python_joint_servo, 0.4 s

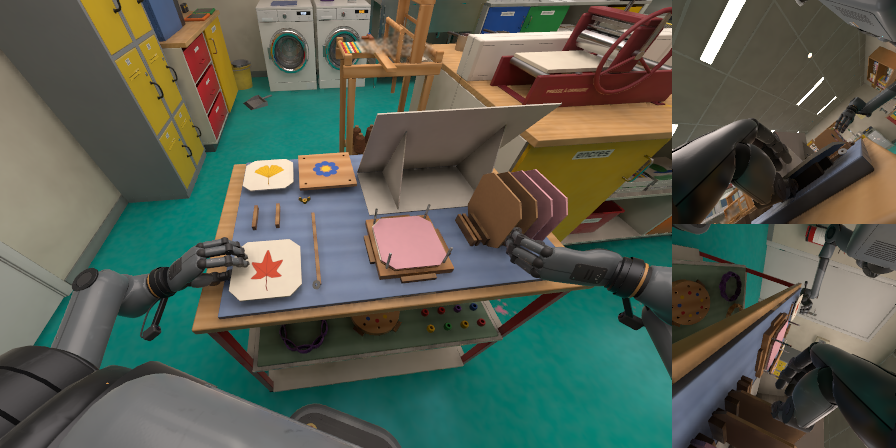R joints -1 47 2 97 -63 63 27, 545 -246 101, 85 40 -34, -42 91 1, 16, tips 17 31 123, 25 63 125, 6 63 125, -14 63 121. L joints -34 21 34 116 136 -77 -86, 351 316 42, 57 -70 -43, -27 34 -90, 21, tips 17 -28 124, 25 -65 124, 6 -65 125, -14 -66 121. Torso joints 566. Base. Head 17 48. Camera 125 24 519, 64 20 -74, 30 -95 0
right.servo_j([-0.021, 0.827, 0.035, 1.700, -1.094, 1.097, 0.479])
right.gripper.move(0.016)
right.move_thumb(0.017, 0.031, 0.123)
right.move_index(0.025, 0.063, 0.125)
right.move_middle(0.006, 0.063, 0.125)
right.move_ring(-0.014, 0.063, 0.121)
left.servo_j([-0.590, 0.363, 0.585, 2.016, 2.375, -1.350, -1.509])
left.gripper.move(0.021)
left.move_thumb(0.017, -0.028, 0.124)
left.move_index(0.025, -0.065, 0.124)
left.move_middle(0.006, -0.065, 0.125)
left.move_ring(-0.014, -0.066, 0.121)
torso.move(0.566)
base.move(0.000, 0.000, 0.000)
head.move(0.304, 0.839)

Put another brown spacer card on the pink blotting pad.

right.servo_j([0.097, 0.800, -0.050, 1.594, -1.124, 1.067, 0.463])
right.gripper.move(0.017)
right.move_thumb(0.016, 0.031, 0.123)
right.move_index(0.025, 0.064, 0.124)
right.move_middle(0.006, 0.063, 0.124)
left.servo_j([-0.591, 0.363, 0.586, 2.018, 2.375, -1.350, -1.509])
left.gripper.move(0.020)
left.move_thumb(0.017, -0.029, 0.124)
